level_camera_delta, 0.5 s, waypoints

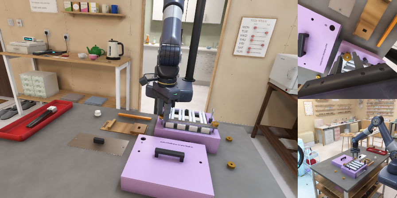R 72 304 568, 0 100 1, -50 -1 87, 34. Base. Camera 1290, 2 39 92, 100 -6 0

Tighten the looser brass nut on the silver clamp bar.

R500481500500499500500 B500500500
